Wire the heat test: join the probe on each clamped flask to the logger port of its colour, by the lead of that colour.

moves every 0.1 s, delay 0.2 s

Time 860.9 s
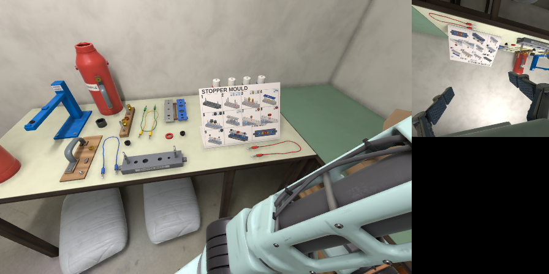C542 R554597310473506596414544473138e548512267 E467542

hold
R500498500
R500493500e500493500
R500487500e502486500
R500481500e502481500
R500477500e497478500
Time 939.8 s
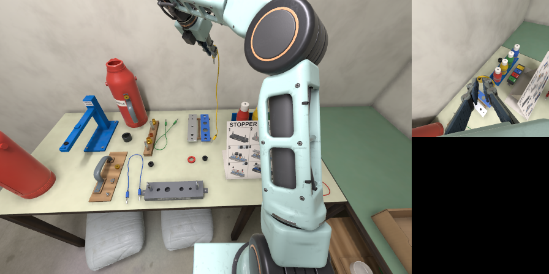C547 R501566426540572557582500443013e524524316 E500547

hold
hold
hold
hold
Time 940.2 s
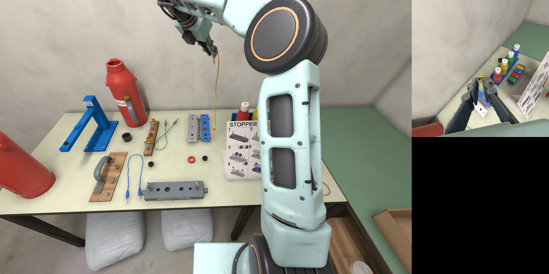C547 R501566426540572557582500443013e524524316 E500547

hold
hold
hold
hold
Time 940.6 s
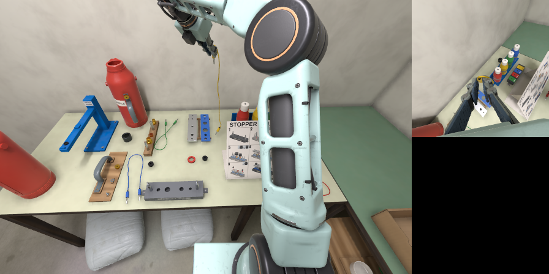C547 R501566426540572557582500443013e524524316 E500547

hold
hold
hold
hold
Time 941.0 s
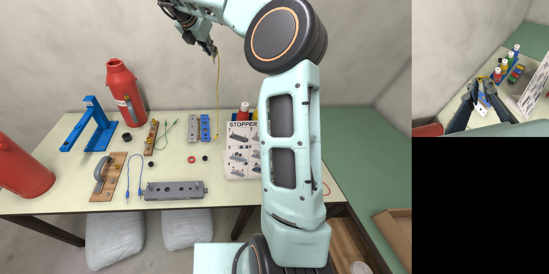C547 R501566426540572557582500443013e524524316 E500547

hold
hold
hold
hold
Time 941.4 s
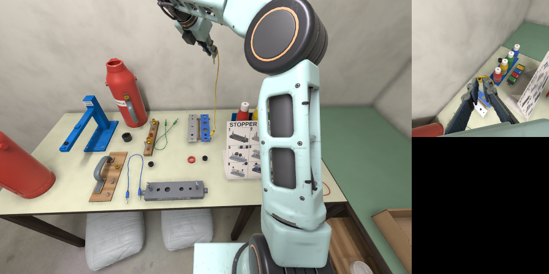C547 R501566426540572557582500443013e524524316 E500547

hold
hold
hold
hold
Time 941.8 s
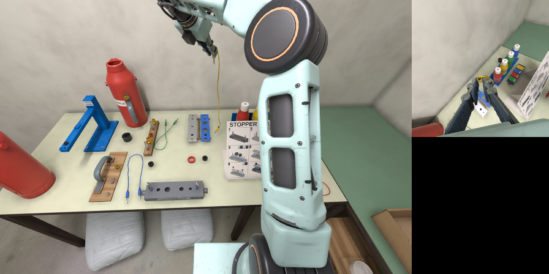C547 R501566426540572557582500443013e524524316 E500547

hold
hold
hold
hold
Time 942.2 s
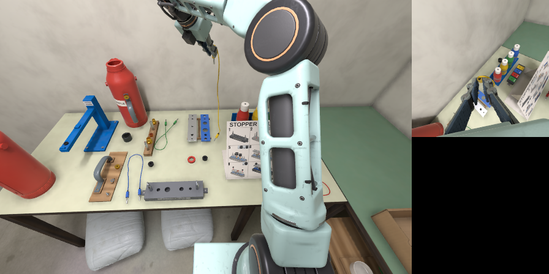C547 R501566426540572557582500443013e524524316 E500547

hold
hold
hold
hold
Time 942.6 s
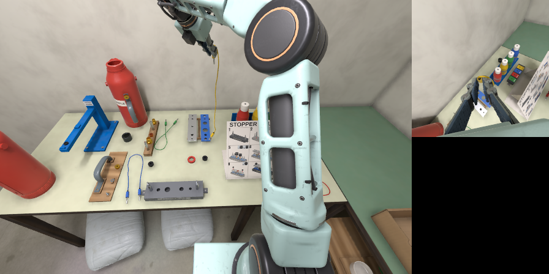C547 R501566426540572557582500443013e524524316 E500547

hold
hold
hold
hold
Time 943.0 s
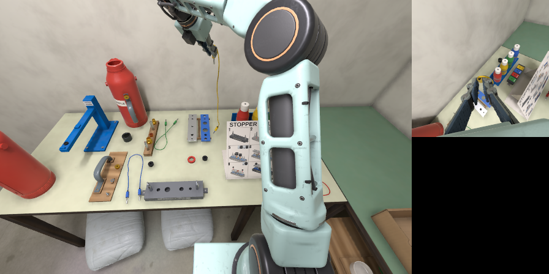C547 R501566426540572557582500443013e524524316 E500547

hold
hold
hold
hold
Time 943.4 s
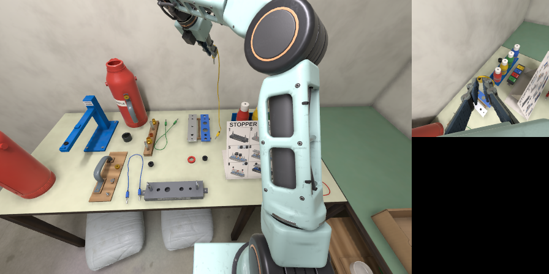C547 R501566426540572557582500443013e524524316 E500547

hold
hold
hold
hold
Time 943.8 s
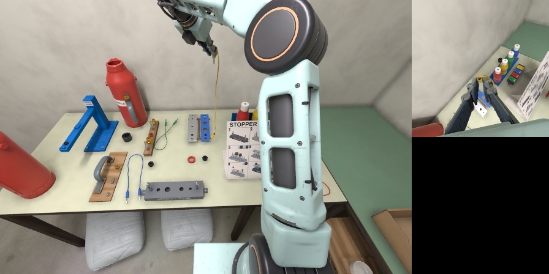C547 R501566426540572557582500443013e524524316 E500547

hold
hold
hold
hold
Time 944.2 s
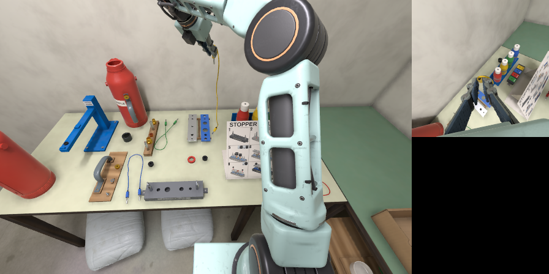C547 R501566426540572557582500443013e524524316 E500547

hold
hold
hold
hold
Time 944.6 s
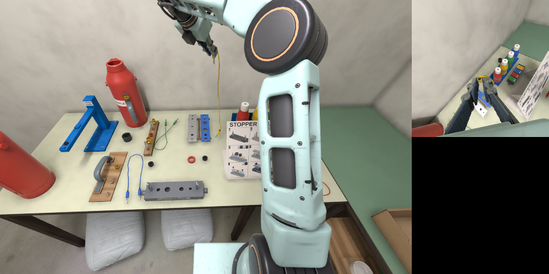C547 R501566426540572557582500443013e524524316 E500547

hold
hold
hold
hold
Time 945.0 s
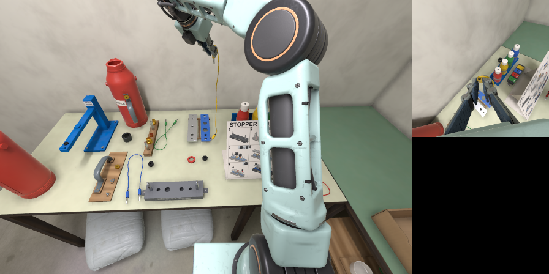C547 R501566426540572557582500443013e524524316 E500547

hold
hold
hold
hold
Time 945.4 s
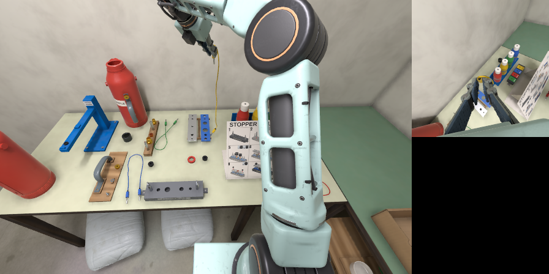C547 R501566426540572557582500443013e524524316 E500547

hold
hold
hold
hold
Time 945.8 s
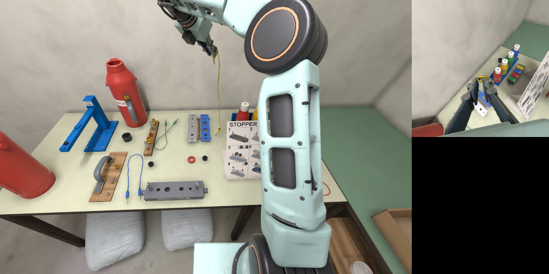C547 R501566426540572557582500443013e524524316 E500547

hold
hold
hold
hold
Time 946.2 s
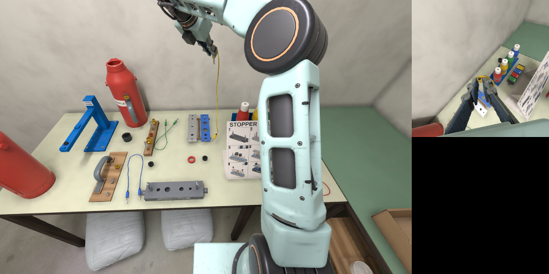C547 R501566426540572557582500443013e524524316 E500547

hold
hold
hold
hold
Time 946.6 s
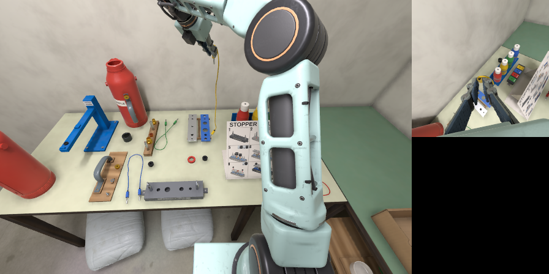C547 R501566426540572557582500443013e524524316 E500547

hold
hold
hold
hold
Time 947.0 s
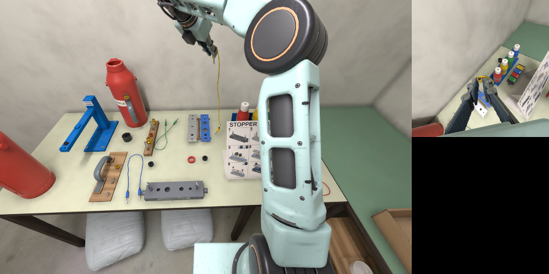C547 R501566426540572557582500443013e524524316 E500547

hold
hold
hold
hold
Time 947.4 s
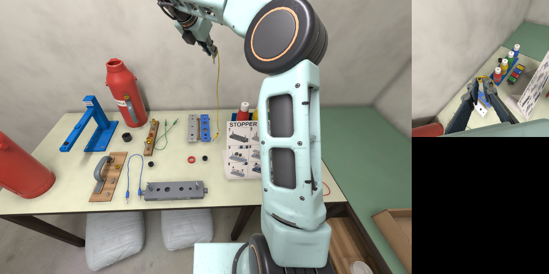C547 R501566426540572557582500443013e524524316 E500547

hold
hold
hold
hold
